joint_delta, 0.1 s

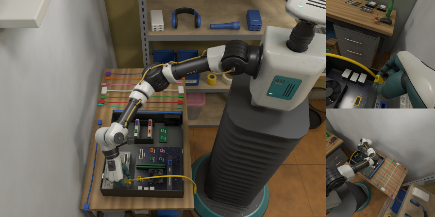R joints -3 61 77 101 -55 -29, 394 -500 104, -4 39 -92, 98 17 2, 6, tips 16 32 124, 15 61 125, 7 45 63, -10 43 56, -22 42 50. Torso joints 445. Base. Camera 777 -242 1215, -57 -16 -81, -26 96 0

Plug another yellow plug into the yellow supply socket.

R510495486498491491494t501514496i502487496m500500500r500500500l500500500 B500500500
